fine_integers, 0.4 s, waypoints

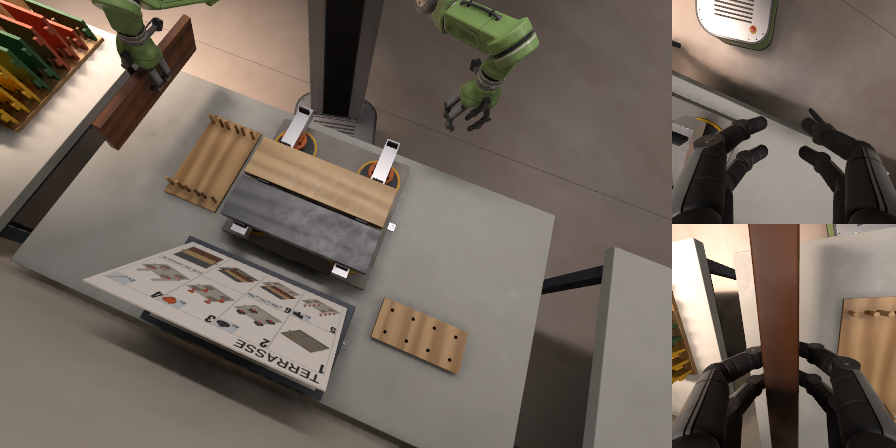R 474 -472 984, -6 -23 -97, 26 94 -24, 14, tips 18 -16 146, 18 14 146, -18 15 146, -18 -16 146. L 451 383 974, 0 1 -100, -17 98 1, 37, tips 18 26 147, 18 -27 147, -18 -26 146, -18 26 146. Base. Camera 1061 71 1691, -34 1 -94, -13 99 6
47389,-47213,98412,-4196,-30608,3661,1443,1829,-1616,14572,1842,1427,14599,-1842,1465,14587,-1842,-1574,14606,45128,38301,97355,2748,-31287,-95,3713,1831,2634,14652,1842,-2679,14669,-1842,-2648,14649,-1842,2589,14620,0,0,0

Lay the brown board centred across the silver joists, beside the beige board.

49184,-32811,99315,-2077,-28942,10621,0,1834,852,13314,1842,-2150,12418,-1842,-2032,12507,-1842,2078,12430,45156,38352,97345,2746,-31288,-92,3702,1831,2590,14659,1842,-2664,14667,-1842,-2655,14644,-1842,2673,14611,-16,12,-2
